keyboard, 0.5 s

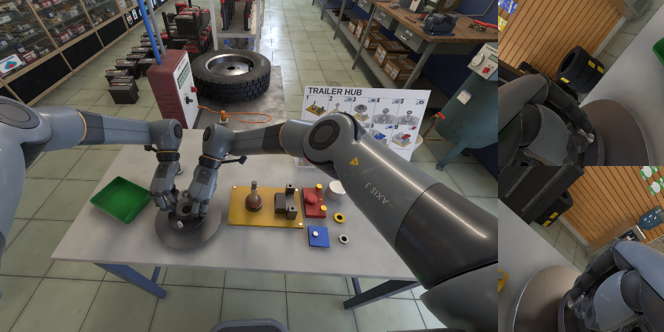R -141 558 313, -25 95 -16, -18 -21 -96, 0, tips 12 44 121, 25 59 125, 6 56 123, -14 43 56. L -240 558 331, 17 96 -22, 18 19 96, 0, tips 12 -44 121, 25 -59 125, 6 -56 123, -14 -43 56. Head -2 49. Camera 1481, 0 75 66, 100 0 0

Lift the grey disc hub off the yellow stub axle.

R> f5 thumb -11 -36 22 index 2 24 11 middle 0 16 10 L> f5 s1 thumb -11 37 22 index 2 -26 12 middle 0 -15 8
